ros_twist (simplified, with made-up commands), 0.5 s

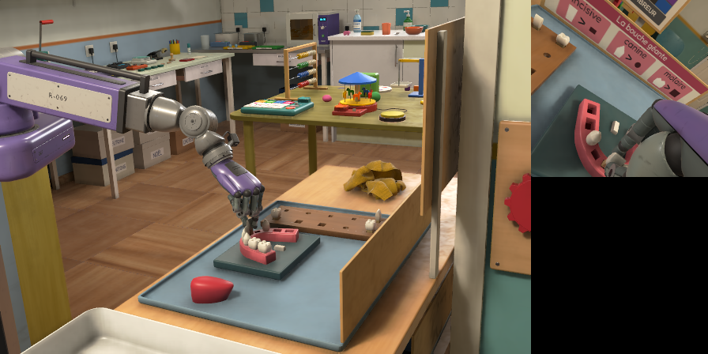R 634 -159 71, -1 0 -100, 82 -57 -1, 0, tips 15 40 122, 16 61 122, 7 33 71, -8 28 64, -17 31 56. Base. Camera 786 -1348 539, -9 95 -30, 100 8 -5

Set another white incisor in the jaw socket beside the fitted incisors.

twist: {linear: {x: 0.000, y: 0.000, z: -0.017}, angular: {x: 0.00, y: 0.00, z: 0.00}}
gripper: {position: 0.000}
thumb: {thumb_x: 0.000, thumb_y: 0.000, thumb_z: 0.000}
index: {index_x: 0.000, index_y: 0.000, index_z: 0.000}
middle: {middle_x: 0.000, middle_y: 0.000, middle_z: 0.000}
ring: {ring_x: 0.000, ring_y: 0.000, ring_z: 0.000}
little: {little_x: 0.000, little_y: 0.000, little_z: 0.000}
cmd_vel: {linear: {x: 0.000, y: 0.000}, angular: {z: 0.000}}
